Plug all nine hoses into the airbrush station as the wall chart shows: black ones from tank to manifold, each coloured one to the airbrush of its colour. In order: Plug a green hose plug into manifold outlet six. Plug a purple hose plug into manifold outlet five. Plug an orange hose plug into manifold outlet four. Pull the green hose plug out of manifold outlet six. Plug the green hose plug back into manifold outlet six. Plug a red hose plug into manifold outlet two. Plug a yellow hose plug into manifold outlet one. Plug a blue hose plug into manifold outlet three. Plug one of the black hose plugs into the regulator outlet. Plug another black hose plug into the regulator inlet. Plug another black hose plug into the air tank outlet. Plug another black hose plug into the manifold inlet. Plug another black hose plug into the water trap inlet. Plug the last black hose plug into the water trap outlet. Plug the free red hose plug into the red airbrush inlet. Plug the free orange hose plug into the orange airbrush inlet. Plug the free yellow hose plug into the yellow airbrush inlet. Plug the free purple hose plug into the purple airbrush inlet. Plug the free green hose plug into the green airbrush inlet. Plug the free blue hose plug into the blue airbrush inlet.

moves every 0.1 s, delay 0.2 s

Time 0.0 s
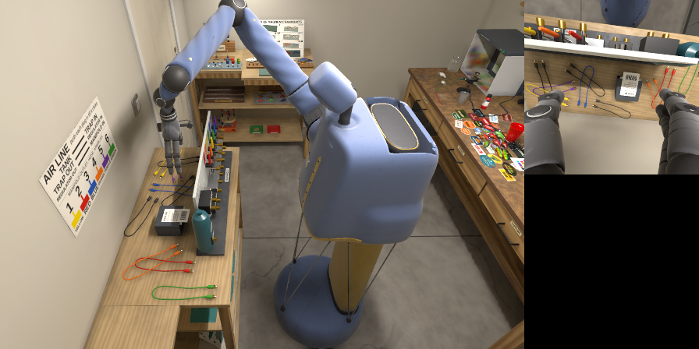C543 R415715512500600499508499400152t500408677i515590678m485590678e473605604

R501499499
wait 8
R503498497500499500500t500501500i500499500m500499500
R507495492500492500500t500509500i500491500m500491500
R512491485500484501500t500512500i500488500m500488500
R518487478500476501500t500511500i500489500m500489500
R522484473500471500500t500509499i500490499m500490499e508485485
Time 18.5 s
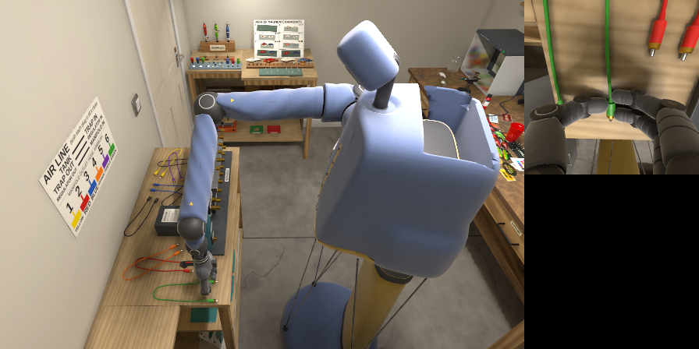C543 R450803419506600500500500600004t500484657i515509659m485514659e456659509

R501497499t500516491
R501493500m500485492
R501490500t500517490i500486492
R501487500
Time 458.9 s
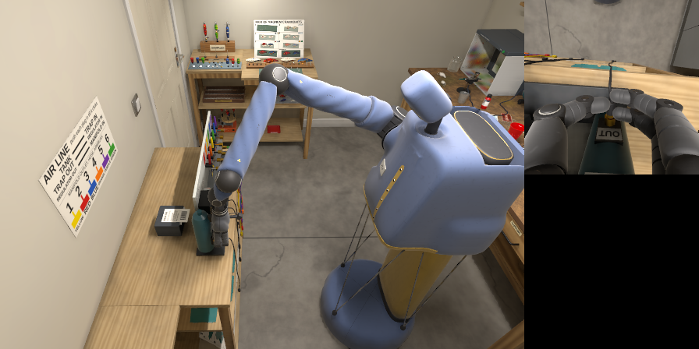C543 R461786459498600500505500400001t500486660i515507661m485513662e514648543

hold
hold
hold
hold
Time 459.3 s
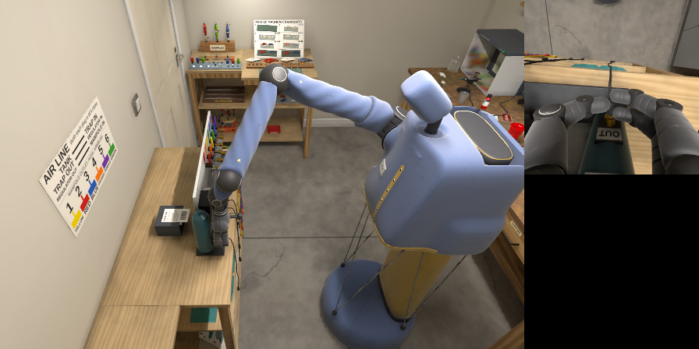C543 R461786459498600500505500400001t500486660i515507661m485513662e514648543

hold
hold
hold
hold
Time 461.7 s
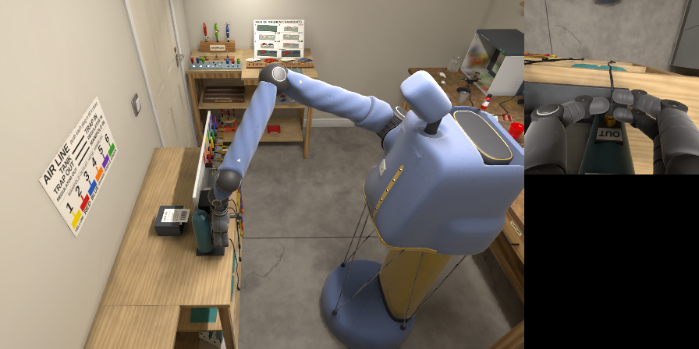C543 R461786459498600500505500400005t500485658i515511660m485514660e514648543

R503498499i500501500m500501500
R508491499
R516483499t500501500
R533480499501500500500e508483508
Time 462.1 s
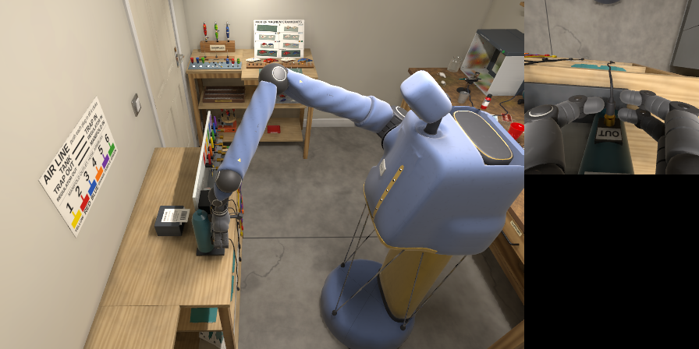C543 R461785459498600499505500400021t500477658i515521660m485521660e514647543

R548484500e508483513
R558495501496499499500e505493531
R559505504490500498500e502504549
R552518511485503497500e500516563
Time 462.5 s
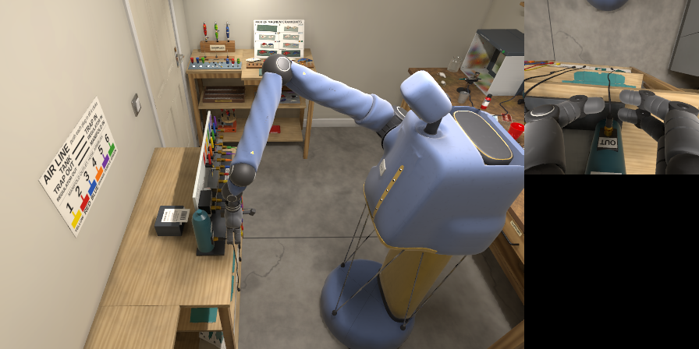C543 R476778460497600499505500400020t500478658i515520660m485521660e518641548

R542525516482506496500e498530573
R532531520480509495500e499544581
R523534522480513494500e502557584
R518536524480516493500e507566584
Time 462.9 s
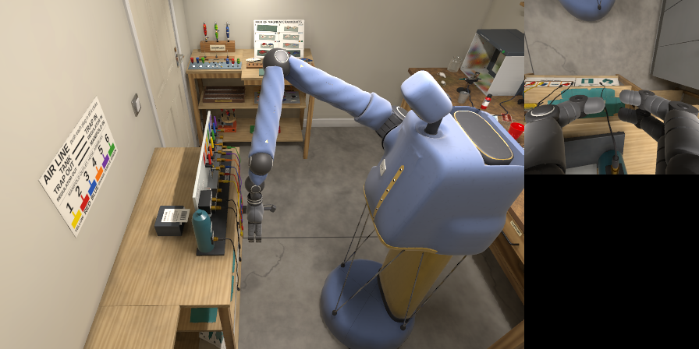C543 R496786465500598478499478402020t500478658i515520660m485521660e517645571

R513537525480519491500e514570583
R509537525480521489500e521572579
R507539526479523488500e530577579
R505539527478524487500e537575573
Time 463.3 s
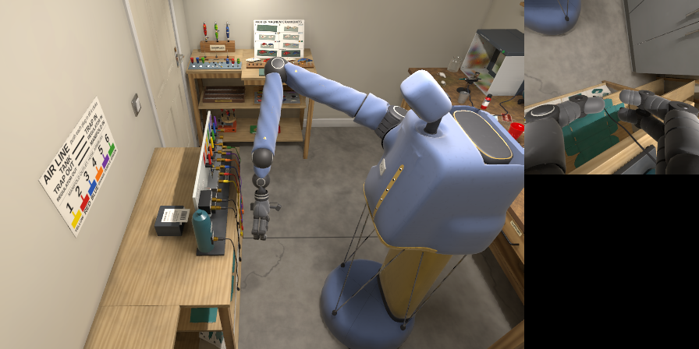C543 R502801475503588452473455415020t500478658i515520660m485521660e519668604

R504540528479524487500
R502538527480523488500
R502537526481523489500
R500537526481523490500e545560540
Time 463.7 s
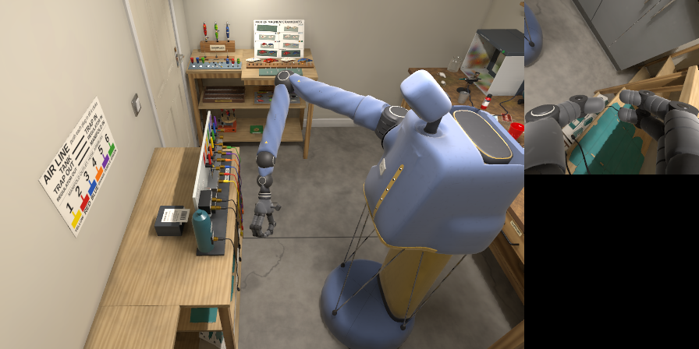C543 R504817485498571429438443445020t500478658i515520660m485521660e531698633

R499538527481523491500e544558532
R498536526482522493500e541552526
R498537527484522493500
R497535526484522494500
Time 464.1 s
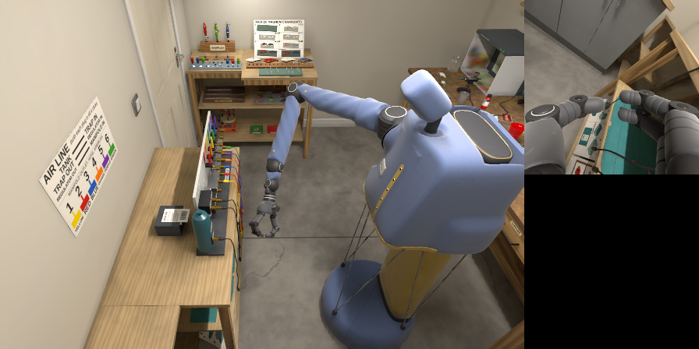C543 R502831495483552416418446483020t500478658i515520660m485521660e548722650

R496536526484522496500
R496536525485522497500e529549503
R495535525486523498500e526548498
R495534524486523499500e524550493
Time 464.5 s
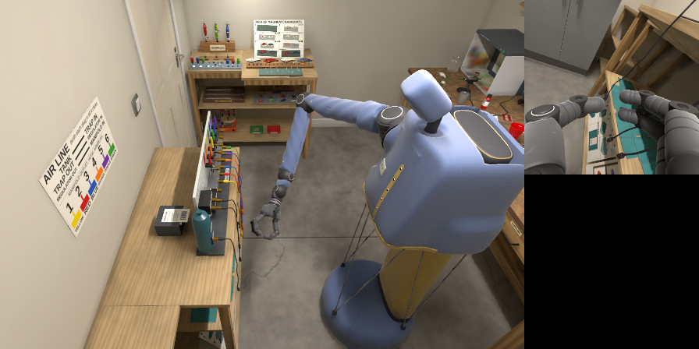C543 R499845506462536415413454519020t500478658i515520660m485521660e562741657

R496534524486522500500e524552489
R496535524487523500500e523555485
R495535523487524501500e522556480
R494537523487525501500
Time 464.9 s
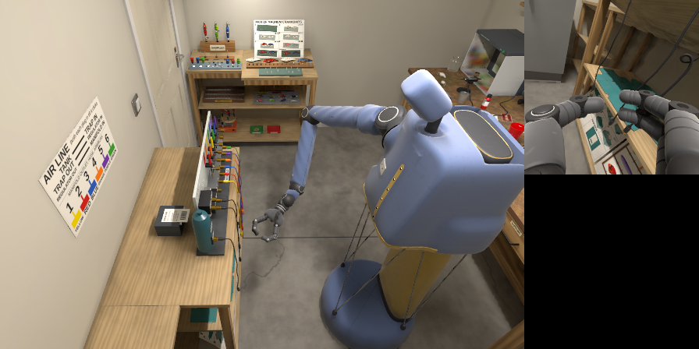C543 R496859516438522424423464553020t500478658i515520660m485521660e572760655

R493538522487526502500
R492539520487527502500e524566459
R490541518487529502500e523569448
R488542516487531502500
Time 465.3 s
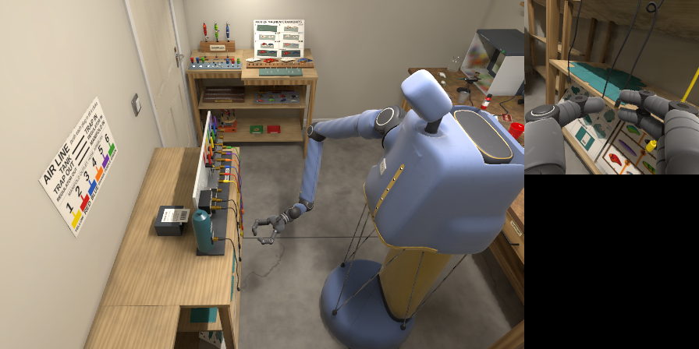C543 R491874526416510446445477581020t500478658i515520660m485521660e581783646

R489538510488529501500e533566439
R490531505490525500500e537558442
R492523502493520500500e535545451
R495516500495514500500e527532462
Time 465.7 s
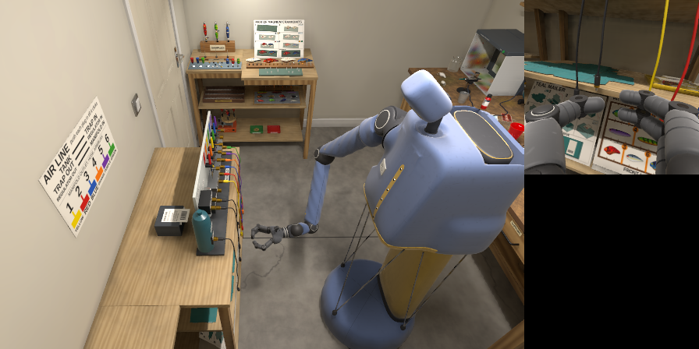C543 R486888532403502476476492597020t500478658i515520660m485521660e591809625

R498509500497508499500e515518478
hold
hold
hold
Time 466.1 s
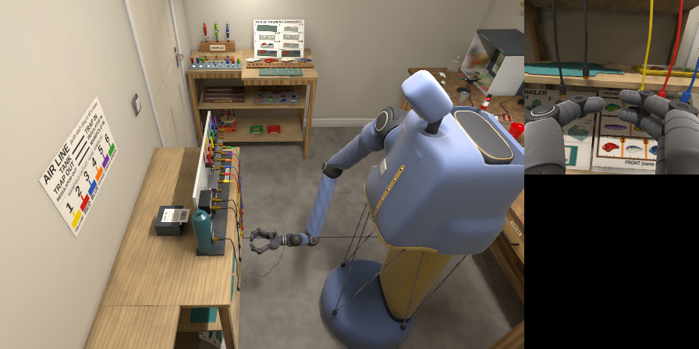C543 R483895534400502496496500600020t500478658i515520660m485521660e603823610

R497493491501501501500t500497500i500503500m500503500
R492486483e502505491
R489480477e505507488
R488479476500500501500e500505488
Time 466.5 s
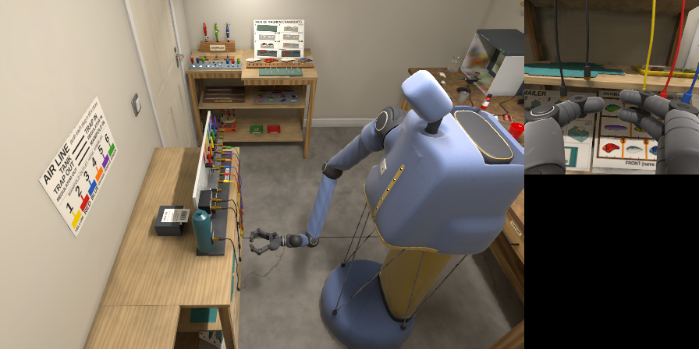C543 R482894531400501497497500600022t500477658i515521660m485522660e603823609

R484479476500500502500e491503487
R480483481e486502487
R477488488501500501500e485500490
R478493493e487499492
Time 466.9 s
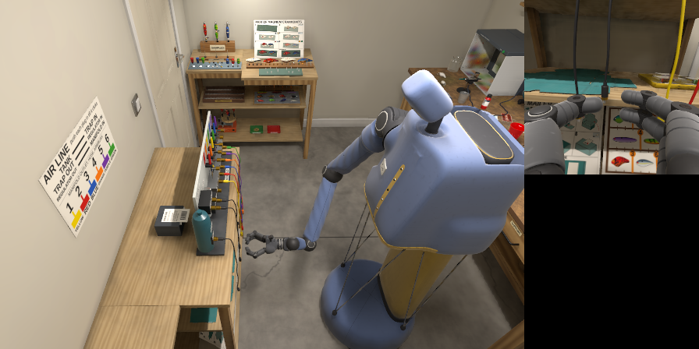C543 R476886522400500497497500600026t500475658i515523660m485524660e602825604

R483497498500500500500e490499495
R488498500
R494499500
hold
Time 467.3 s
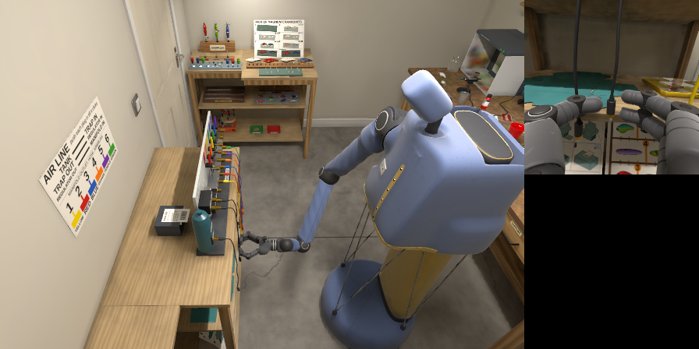C543 R468884519400499497497499600026t500475658i515523660m485524660e597825600

hold
hold
hold
hold
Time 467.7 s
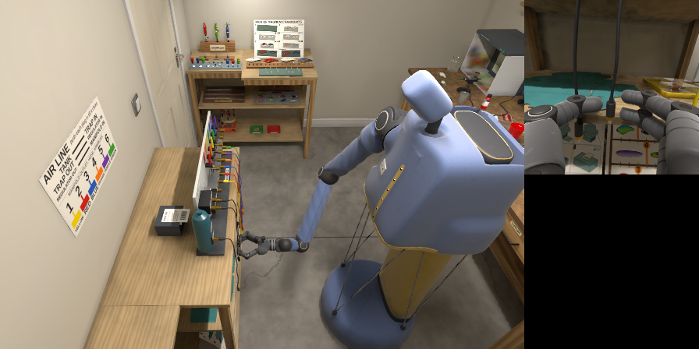C543 R466884519400499497497499600026t500475658i515523660m485524660e596825600

R501498499500500497500
R502498499500499494500
R502498500500499495500
hold
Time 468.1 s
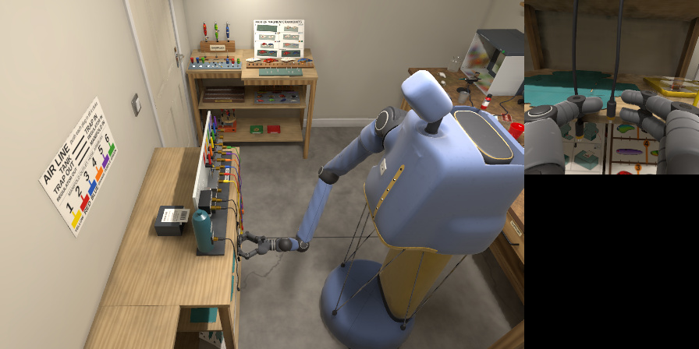C543 R466884519400501497497499600026t500475658i515523660m485524660e596825600

hold
hold
hold
hold
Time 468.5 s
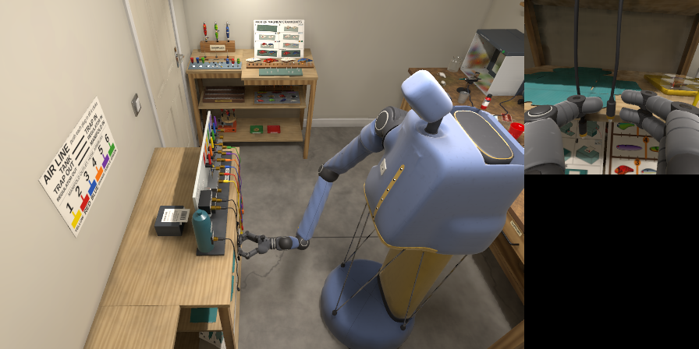C543 R467884519400505497496499600026t500475658i515523660m485524660e597824603

hold
hold
hold
hold
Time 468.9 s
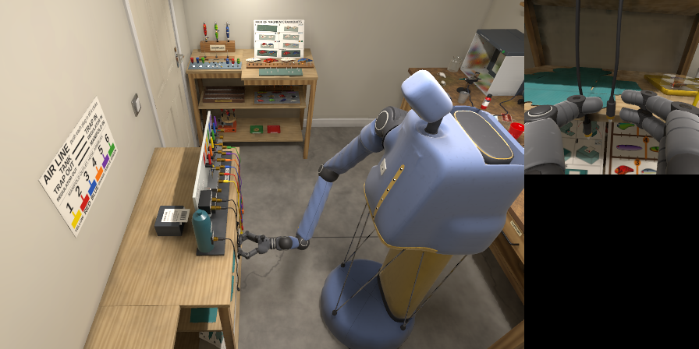C543 R467884519400505496496500600026t500475658i515523660m485524660e597824603

hold
hold
hold
hold
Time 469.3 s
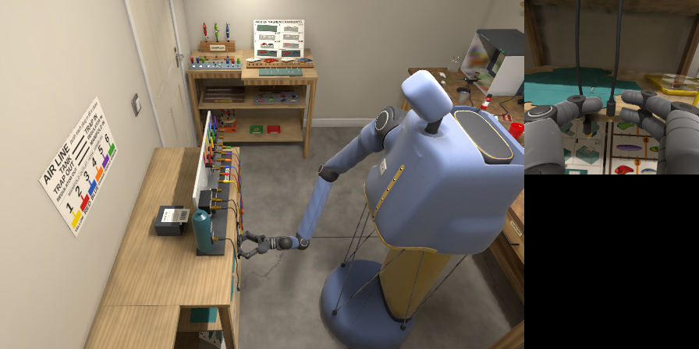C543 R467884519400505496496500600026t500475658i515523660m485524660e597824603

Rt500506500i500495500m500495500
hold
Rm500495500
Rt500503500i500495500m500495500
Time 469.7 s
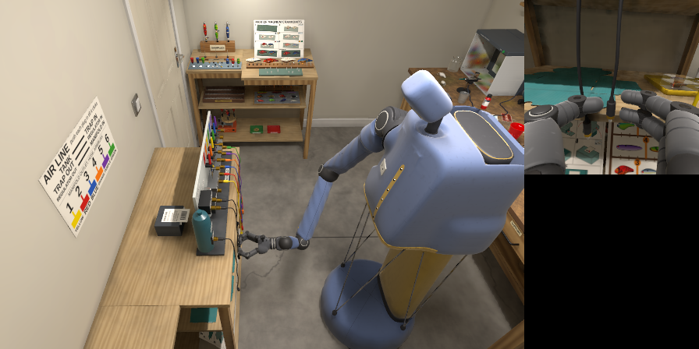C543 R467884519400505496496500600021t500478658i515521660m485522660e597824603

Rt500502500i500495500m500495500
Rt500502500m500495500
Rt500503500i500495500m500495500
Rt500499500i500495500m500498500
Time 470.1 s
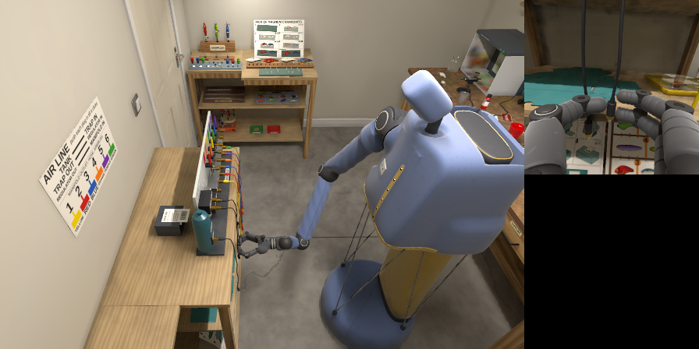C543 R467884519400505496496500600011t500482659i515516660m485516660e597824603

Ri500495500m500501500
Ri500495500
Ri500495500
Ri500498500
